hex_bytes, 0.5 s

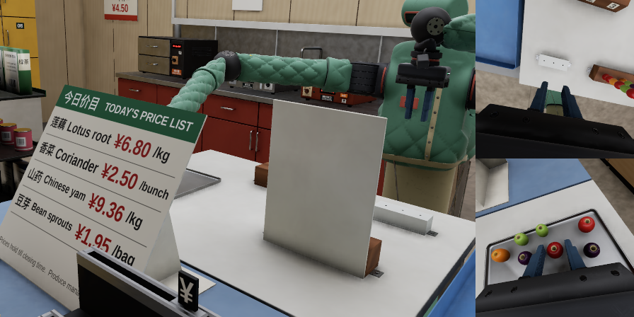R -302 453 1244, -49 70 -51, -72 0 69, 39. L 447 187 1101, 0 100 0, -78 0 63, 28. Base. Camera 476, 1 28 96, 100 -5 0

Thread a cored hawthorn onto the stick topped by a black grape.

8927F875F800800800C63804802803800800800BF8800800800
